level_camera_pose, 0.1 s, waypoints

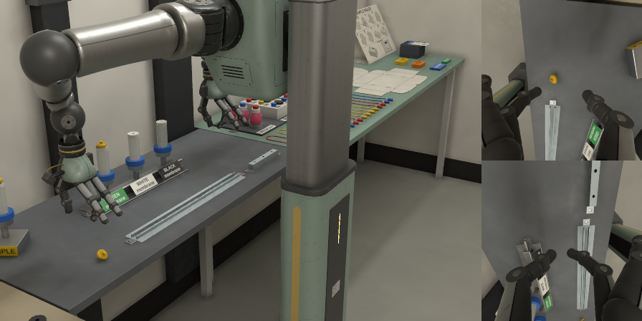R -90 640 1902, 2 100 -1, 84 -2 -55, 16, tips 0 -18 145, 23 102 129, 0 16 147, -23 102 129. L -388 668 1336, 2 100 -1, -84 3 54, 66, tips 0 43 145, 23 -102 129, 0 -41 146, -23 -103 129. Base. Camera 806, 0 38 93, 100 1 0
R477660725502600499584498445016t500500500i500500500m500500500r500500500 L403667584502600499416503554066t500500500i500500500m500500500r500500500 B500500500

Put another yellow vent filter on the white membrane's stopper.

R487660735502600499584498445042t500487500m500514500 L403667584502600499416502554066r500501500 B499500500
